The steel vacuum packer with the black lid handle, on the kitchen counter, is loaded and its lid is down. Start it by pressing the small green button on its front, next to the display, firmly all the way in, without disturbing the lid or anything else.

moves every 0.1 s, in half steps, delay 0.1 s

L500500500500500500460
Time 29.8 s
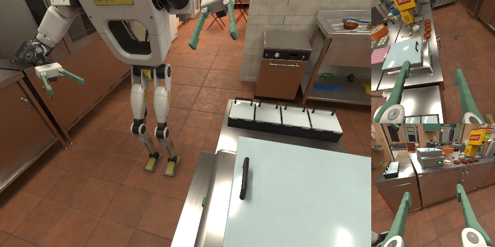C541 R371602437574527439441484421124e281594551 L521552401481559422417532545124e568472523

L499510493497498503460e504504487
L496528482496496507460e496486459
L493552467494492511460e501492428
L491568455492488514460e532538411
L489580446490486516460e559586404
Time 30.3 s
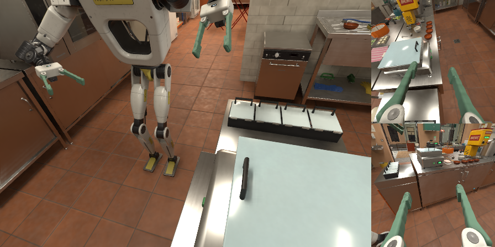C541 R371602437574527439441484421124e281594551 L520559397481555419413528540081e568470515

L490580442490484516460
L487582442492482517460
L483582441494482517460
L482580439496480516469
L482578439497478514500
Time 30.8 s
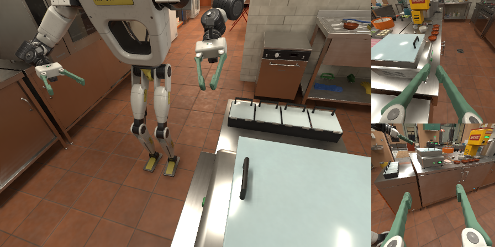C541 R371602437574527439441484421124e281594551 L516583379487547412404515523002e583507485

L482576439499478513500
L482572439499478513500
L482570439501476513500
L479572436503472511500e463650446
L476570431504470510500
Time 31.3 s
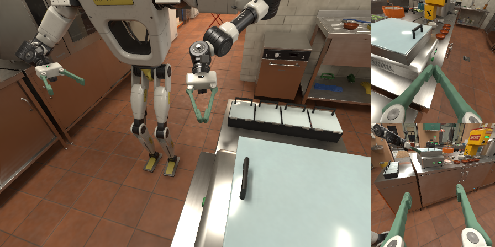C541 R371602437574527439441484421124e281594551 L512601364499546411400504504000e582539473

L473572428506470508500
L475570429506468508500
L476568431507466507500
L475564432507466507500
L473560434508466506500
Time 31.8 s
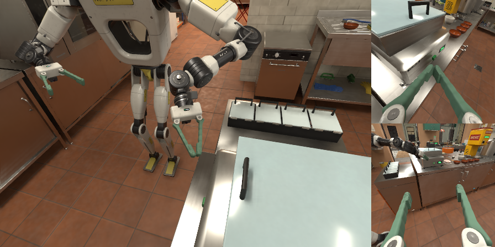C541 R371602437574527439441484421124e281594551 L505621346520552417403497475000e562573458

L475556435508464503500
L476554436508464503500
L477548441507466501500
L480540446507470501500
L483530455506474500500
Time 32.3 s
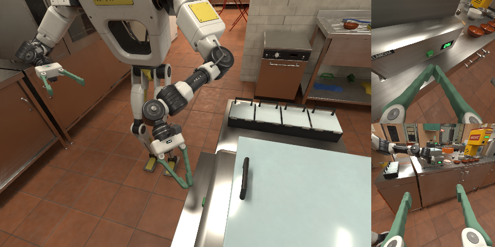C541 R371602437574527439441484421124e281594551 L498636329542560432416498446000e533586441

L489522466504480499500
L494512477501486499500
L500504489
hold
hold
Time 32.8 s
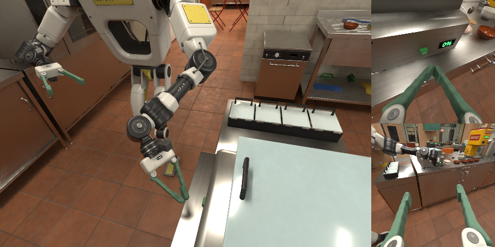C541 R371602437574527439441484421124e281594551 L496640323552561440424500435000e514585433

hold
L500500500
hold
L513498499
L528496494
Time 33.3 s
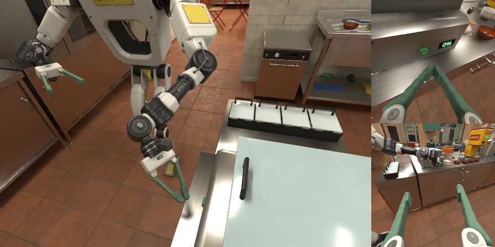C541 R371602437574527439441484421124e281594551 L496640323551561440424500435000e515585433

L538496493
L538496493
L533498493
L524498493
L520500494
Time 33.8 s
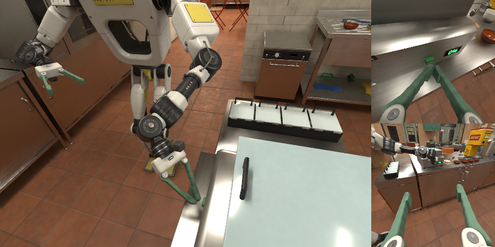C541 R371602437574527439441484421124e281594551 L505640321551561440424500435000e519584434

L517500494
L516500496
L516500496
L516500496500498500500
hold
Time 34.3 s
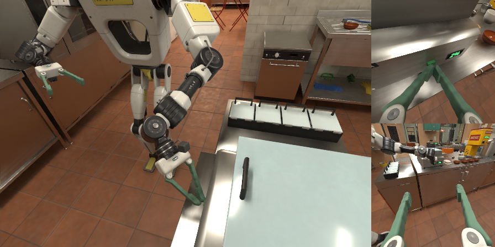C541 R371602437574527439441484421124e281594551 L507639320551561439424500435000e521584434

hold
L497498503
L475494511500498500540
L445484527500500500540
L425474541500500500540
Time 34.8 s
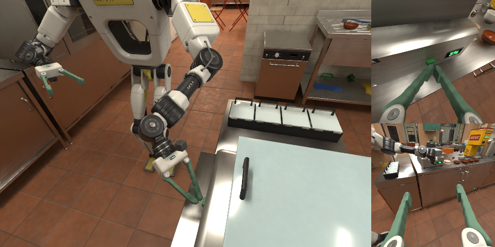C541 R371602437574527439441484421124e281594551 L504639322551561440424499434005e520584434

L428462550500500500540
L439456550501500499540
L458456542501500499540
L469462537500498500540
L480470528500498500540
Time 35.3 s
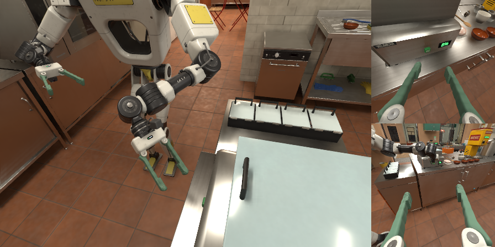C541 R371602437574527439441484421124e281594551 L488627335551561440424499435081e519587436

L487480518500500500540
L494488508500500500528
hold
hold
hold
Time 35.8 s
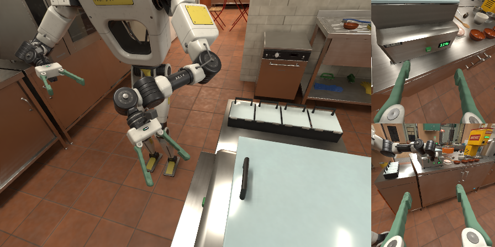C541 R371602437574527439441484421124e281594551 L486624338551561440424499435124e519588436

hold
hold
hold
hold
hold
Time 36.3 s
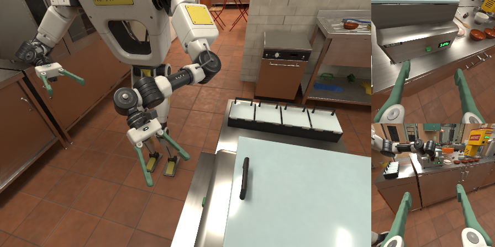C541 R371602437574527439441484421124e281594551 L486624338551561440424499435124e519587436

hold
hold
hold
hold
hold
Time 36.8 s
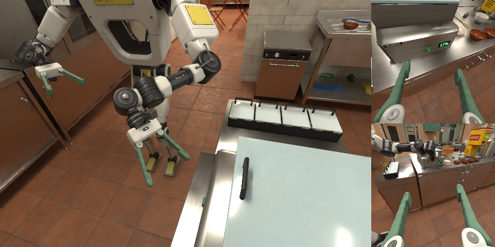C541 R371602437574527439441484421124e281594551 L486624338551561440424499435124e519587436

hold
hold
hold
hold
hold
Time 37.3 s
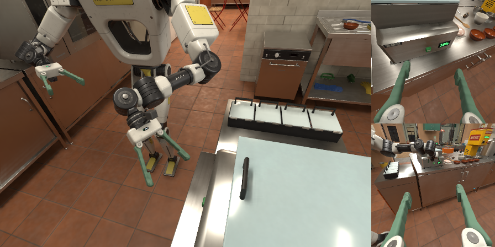C541 R371602437574527439441484421124e281594551 L486624338551561440424499435124e519587436

done
